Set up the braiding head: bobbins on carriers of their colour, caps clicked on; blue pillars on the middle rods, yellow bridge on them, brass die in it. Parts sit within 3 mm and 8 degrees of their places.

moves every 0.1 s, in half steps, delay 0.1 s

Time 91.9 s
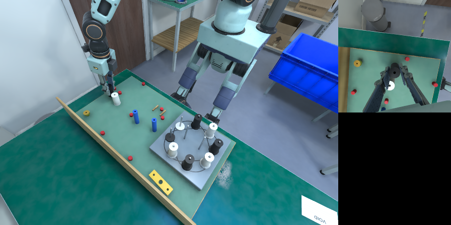C553 R441630374491600503529500596029e504497383

R524408479500494500500
R540424467500484500500
R550446460500474500500
R554462454499468498500
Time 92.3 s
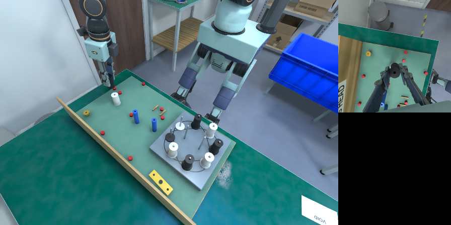C553 R447612368490599502521501598029e514484385

R561478449501464497500
R569484442502464499500
R574488439500464500500
R572488439499464498500
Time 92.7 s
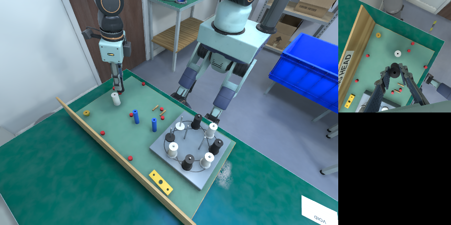C553 R461608357490599500495500600029e523477384

R572490439499464498500
R574490439500464500500
R576490438500462500500
R572488439499464498500
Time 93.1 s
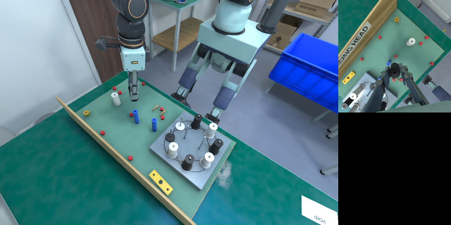C553 R477605344490599497468500595029e531473382

R574490439499464498500
R572490439499464498500
R572490439500464500500
R572490439500464500500
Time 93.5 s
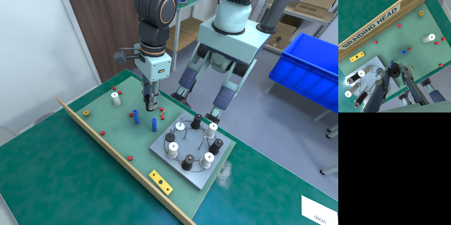C553 R495603329492600494441500581029e539470380

R575488440500464500500
R572492444499466498500
R551506459499474498500
R531522473499484498500
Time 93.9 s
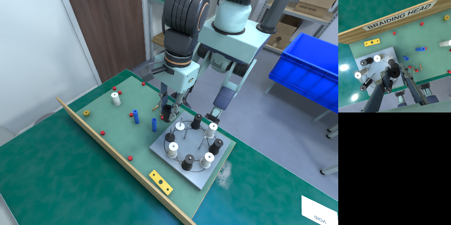C553 R508601319494600493424500565029e543470378

R514528487
R503524497
R498516501
R498510501
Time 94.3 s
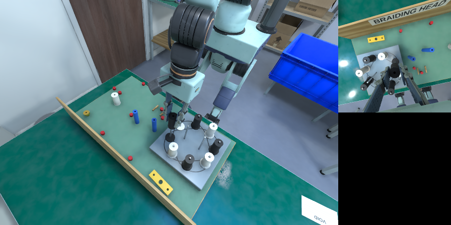C553 R511607316495600492421501562029e542472374

hold
hold
hold
R500506500501498502500
R500514500501498504500
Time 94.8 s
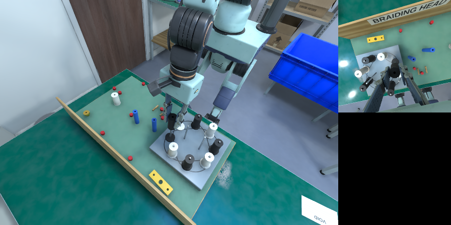C553 R510608316495600492421500562029e542473373

R500518500
R500522500
R500538500
R500554500
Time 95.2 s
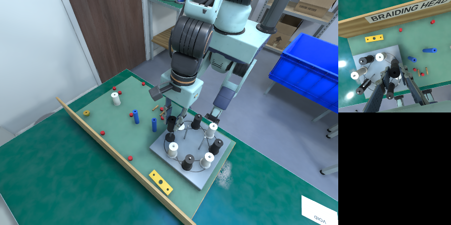C553 R510612316493600493421499561029e542475371

R500562500
R500558500
R500544500
R500526500
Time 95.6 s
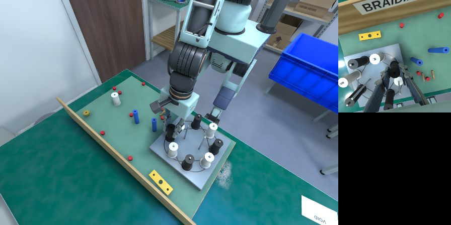C553 R510625316493600493421499561029e539482364

R500510500
hold
hold
R500502500500500500515
hold
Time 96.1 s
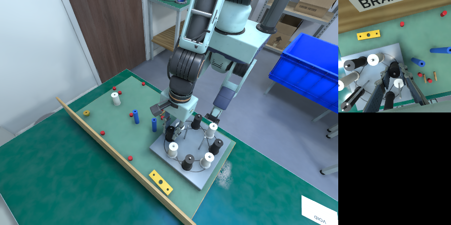C553 R510627316493600493421499561029e538484363

hold
hold
hold
hold
R500490500
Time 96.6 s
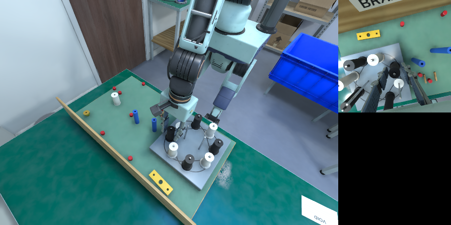C553 R510627316493600493421499561044e538484363

R500474500
R500446500
R499418503
R490402508500502500500
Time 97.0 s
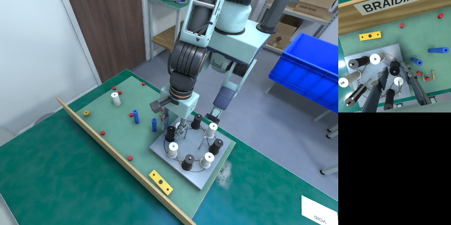C553 R510619316493599493421499561045e541477368

R475400519
R454424537500506500500
R432462553500514500500
R418494564501520497500
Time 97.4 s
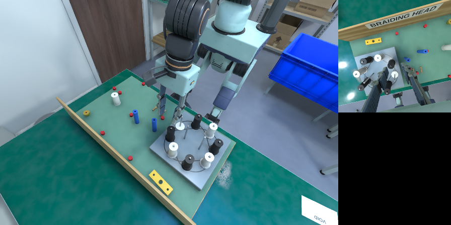C553 R505602320493599492422499563045e542470378

R415516567501520497500
R417526567500516500500e450514519
R416530565500516500500
R416528565500516500500
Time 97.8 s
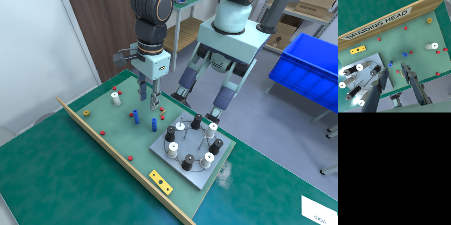C553 R488603334493600493432500573045e534471383

R416528565501516502500
R417528567501516502500
R416530565500516500500
R416528565500516500500
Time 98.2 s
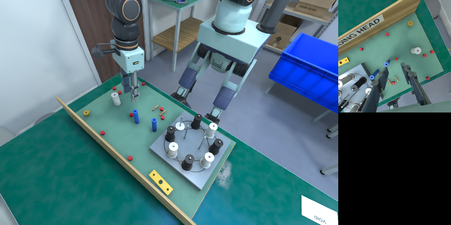C553 R470610348492600494441500581045e523475387

R416528565500516500500
R430532556498514501500
R449540541499510503500
R472538522501506502500
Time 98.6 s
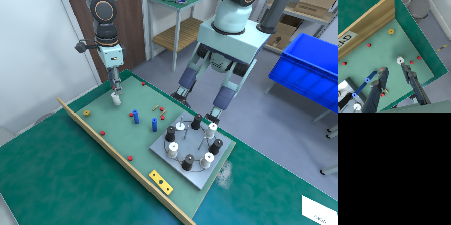C553 R453616361493600495451501587045e512483392

R490530508
R498520501
hold
hold
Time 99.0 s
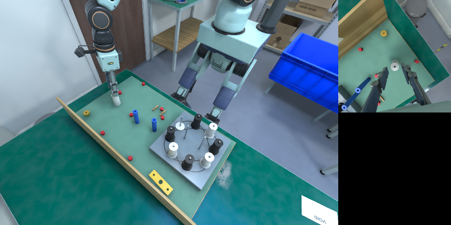C553 R449623364492600495453501588045e507488392

hold
hold
R501510502
R501524502
R500540500
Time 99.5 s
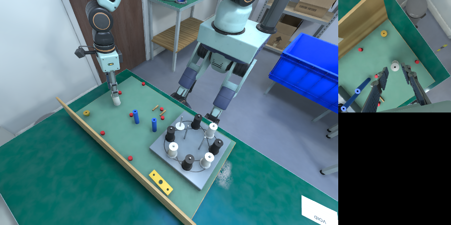C553 R449624364492600495453500588045e506489391

R500548500
R500542500
R500534500
R500522500
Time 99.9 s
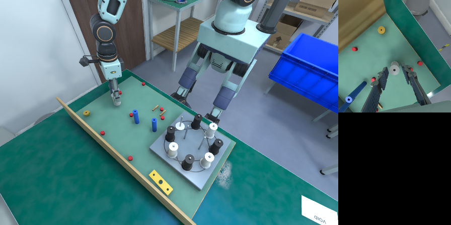C553 R449633364492600495453500588045e503495390

R500514500
hold
hold
hold
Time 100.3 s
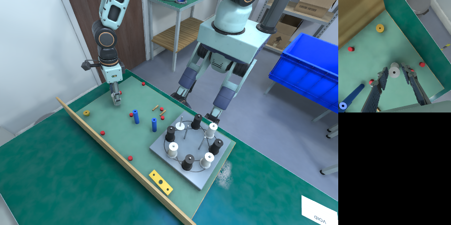C553 R449636364492600495453501588045e502496389

R500500500500500500460
R500500500500500500460
R500500500500500500460
R500500500500500500463
hold
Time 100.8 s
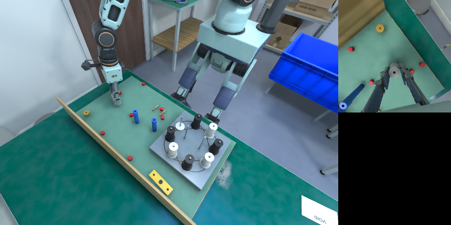C553 R449636364492600495453501588030e502496389

hold
R500496500
R502482499
R506462498
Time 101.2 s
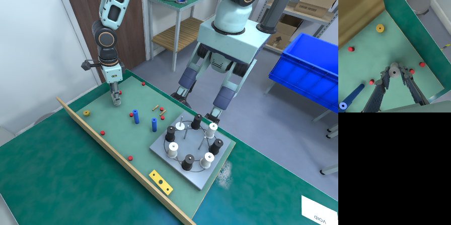C553 R449635364492600495453500588029e503495390

R523438488500496500500
R543422479500490500500
R569432466500484500500
R587454457502480499500
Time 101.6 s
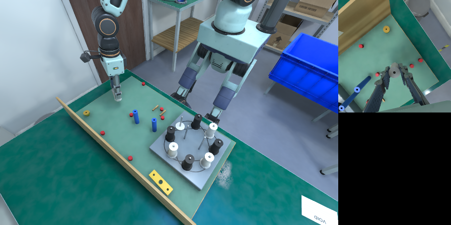C553 R454624362491599494450500587029e509486390

R594468453502478499500
R598470452501478497500
R596470454499478498500
R598470452499478498500
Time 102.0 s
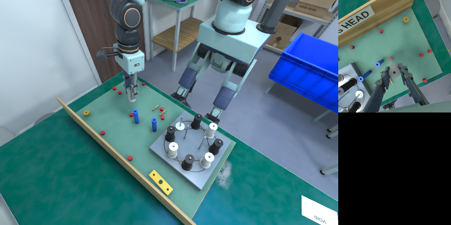C553 R476614351492600494436500577029e525474387

R598470452499478498500
R596472452501478497500
R596472452500478500500
R594470453500478500500
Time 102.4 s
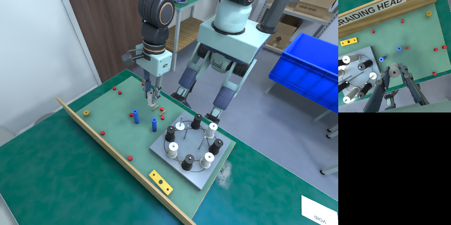C553 R494609342494600493425500566029e534469386

R596470452499478498500
R592474454501478497500
R572494465501484497500
R548512475500488500500
